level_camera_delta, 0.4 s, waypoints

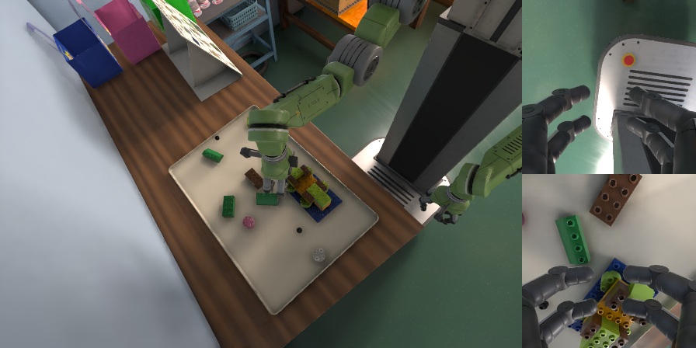R -59 686 314, 0 100 0, 27 0 96, 26, tips 19 -21 130, 18 21 131, -18 20 130, -18 -20 130. L 436 957 282, 0 100 0, -71 0 70, 40, tips 18 28 146, 18 -28 146, -18 -28 146, -18 28 146. Base. Camera 1516, -15 89 43, 99 17 0

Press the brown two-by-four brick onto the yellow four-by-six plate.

R422513528500564500499t500500500i500500500m500500500r500500500 L501500500500500499501t500500500i500499500m500499500r500501500 B500500500
